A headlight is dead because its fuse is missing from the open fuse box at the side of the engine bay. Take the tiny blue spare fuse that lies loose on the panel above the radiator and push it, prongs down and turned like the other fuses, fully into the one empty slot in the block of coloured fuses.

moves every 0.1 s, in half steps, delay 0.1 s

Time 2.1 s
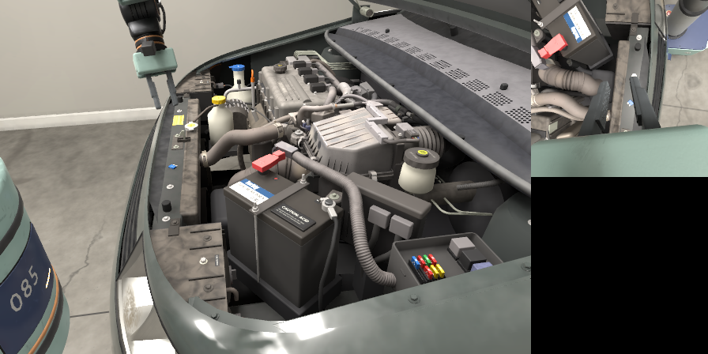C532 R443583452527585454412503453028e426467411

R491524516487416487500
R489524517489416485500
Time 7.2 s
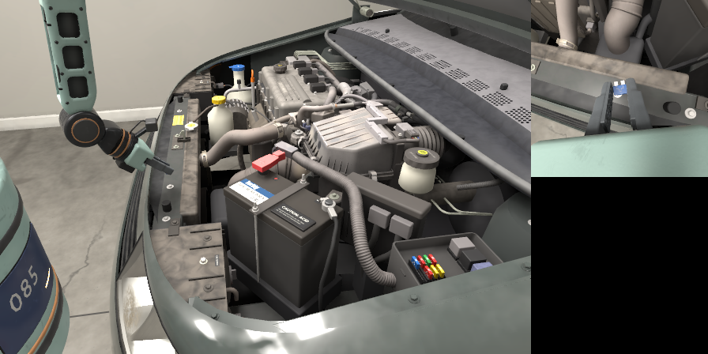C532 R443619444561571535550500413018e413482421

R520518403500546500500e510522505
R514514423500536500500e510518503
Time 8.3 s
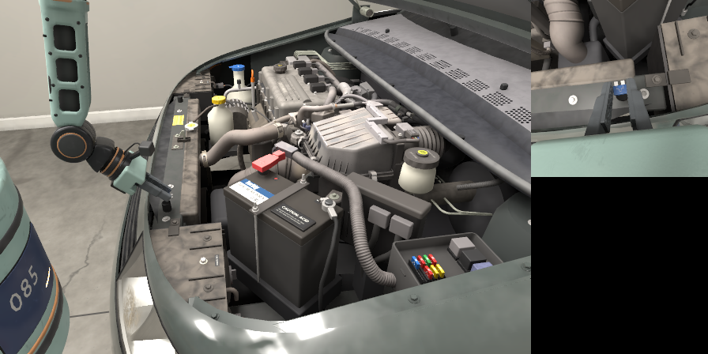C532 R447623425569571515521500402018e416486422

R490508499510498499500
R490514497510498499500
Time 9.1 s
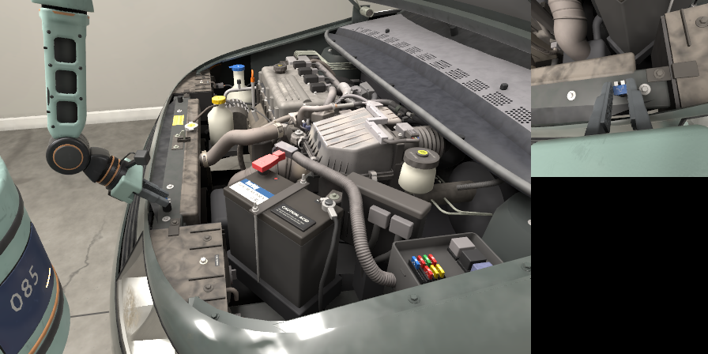C532 R445626424570568521523507403018e416492424

hold
R498504500
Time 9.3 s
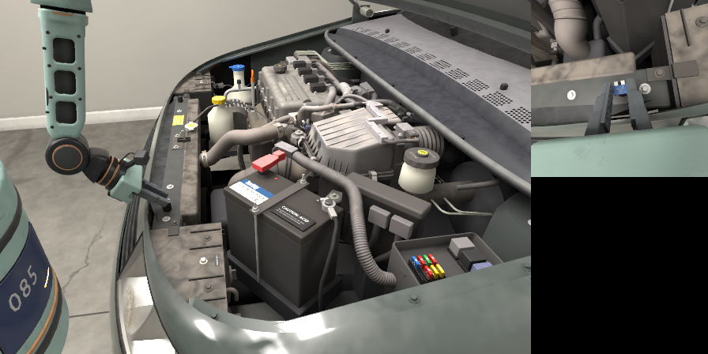C532 R445626424570568521523507403018e415492424

R500504500
hold
hold
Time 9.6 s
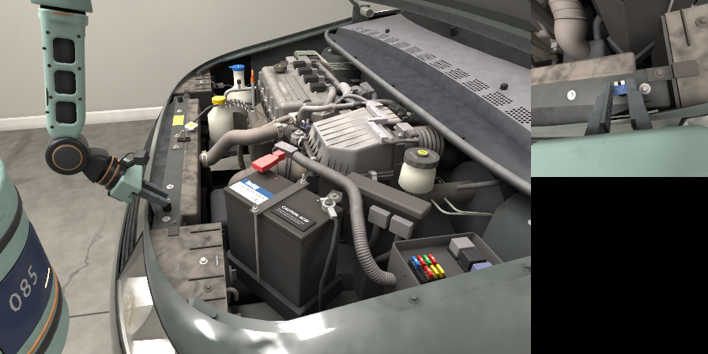C532 R445626424570568521523507403018e415492424

R500500500500500500500
hold
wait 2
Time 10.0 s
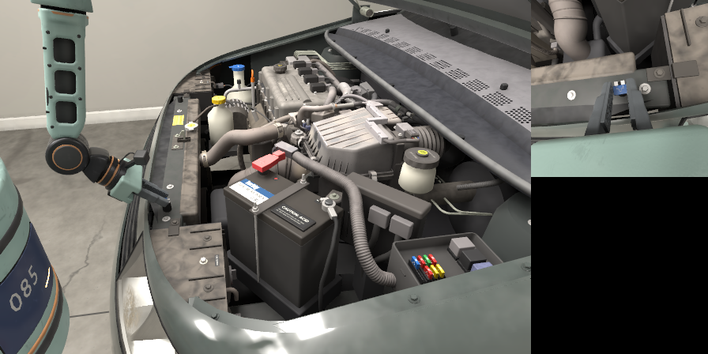C532 R445626424570568521523507403018e415492424

R500500500500500500508
hold
hold
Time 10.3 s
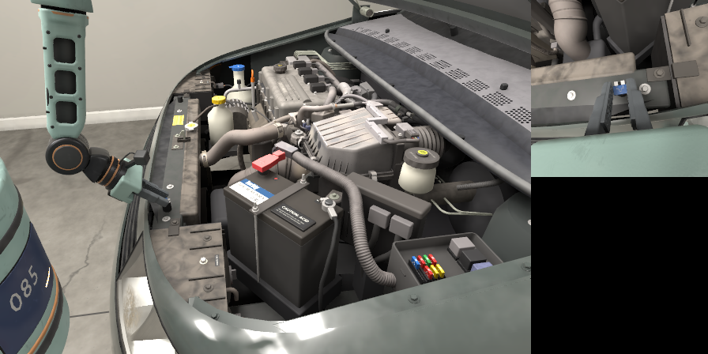C532 R445626424570568521523507403018e415492424

hold
hold
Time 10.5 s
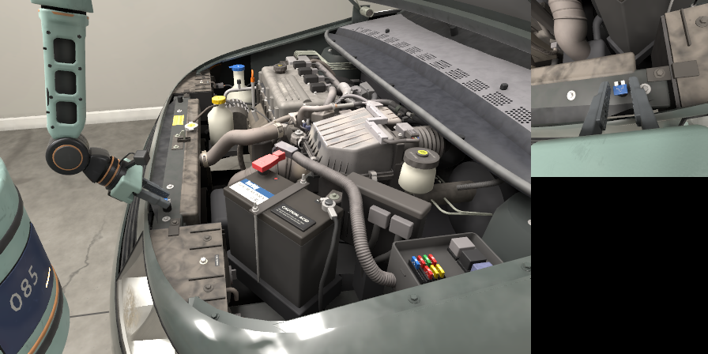C532 R445626424570568521523507403026e415492424

R498500500500500498500
R498498500500500496500
R496496500501500490500
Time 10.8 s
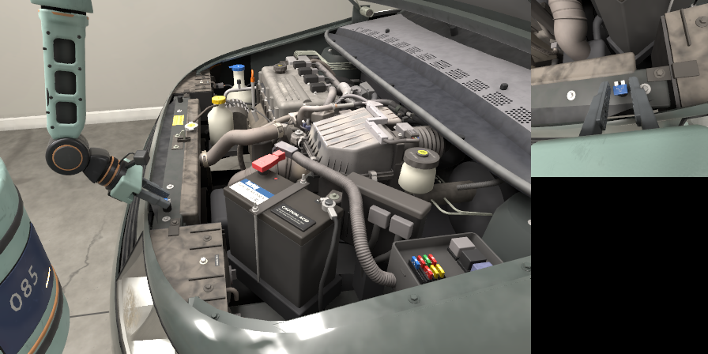C532 R445626424570568521523506403026e415492424

R494490498503500484500
R492488498503502478500
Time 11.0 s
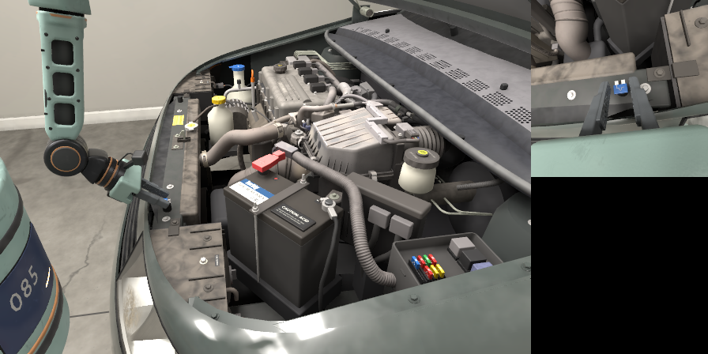C532 R445625424572566521523506403026e414493424

R492486498504502472500
R492486496504502462500
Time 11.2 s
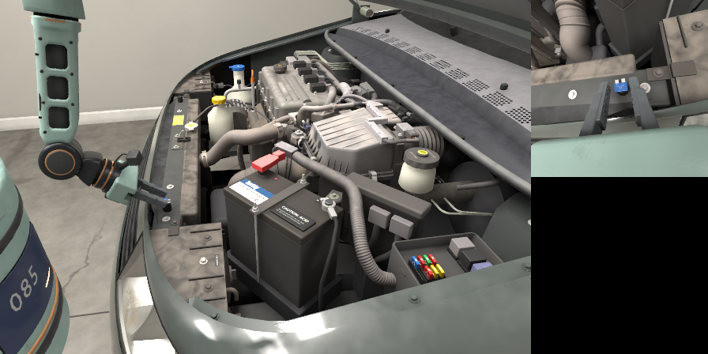C532 R444624424577561521523506403026e411495425

R490486497504502456500e431568516
R488488497507504452500e441582513
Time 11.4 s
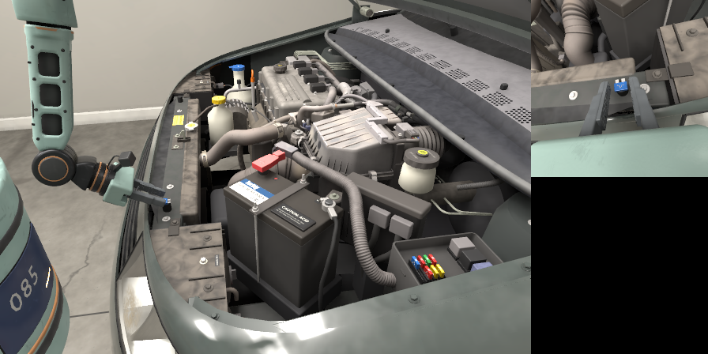C532 R443623424583552522523504403026e406498427

R488490497507504450500
R490494495507504450500e488600501
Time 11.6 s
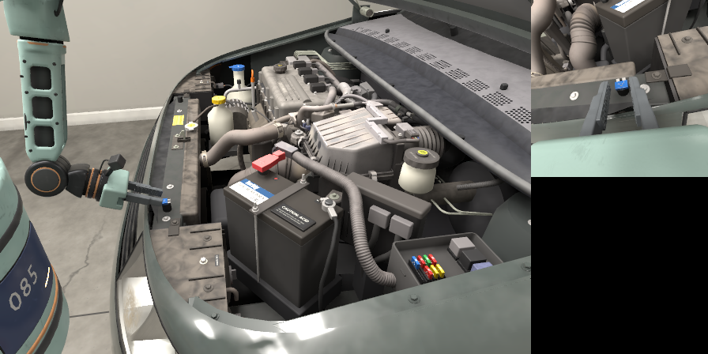C532 R442622424589540522522503403026e401504428

R490496495507502454500e506600496
R492496496506502458500e516592493
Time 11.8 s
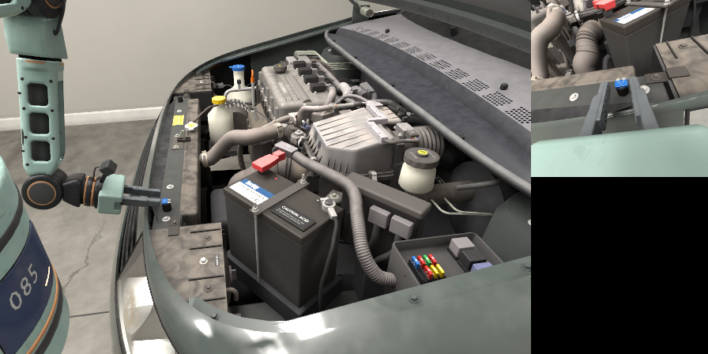C532 R441622424594526521521501402026e397512428

R494498498506500466500e496572494
R494500500503500474500e496554494
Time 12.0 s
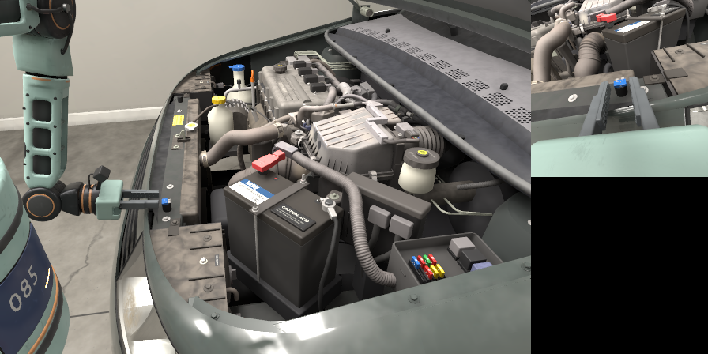C532 R441622423596517521521501402026e399520428

R496500500503500482500e502540494
hold
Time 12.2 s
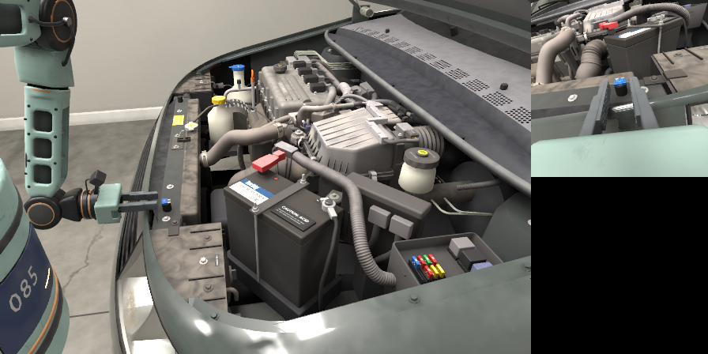C532 R440622423598507521521500402026e399526427

R500500500
hold
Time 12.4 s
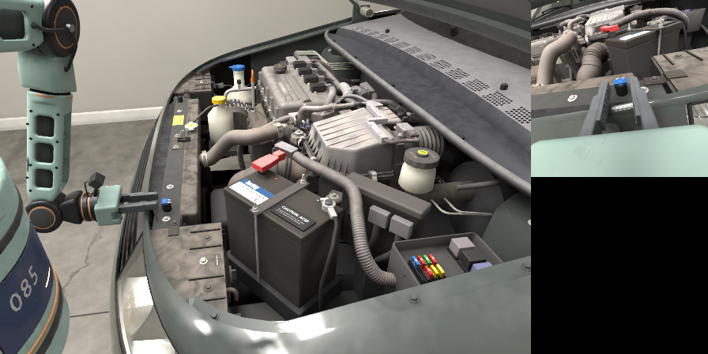C532 R440622423598505521521500402026e399528427

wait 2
R502500500
R506500500500498500500
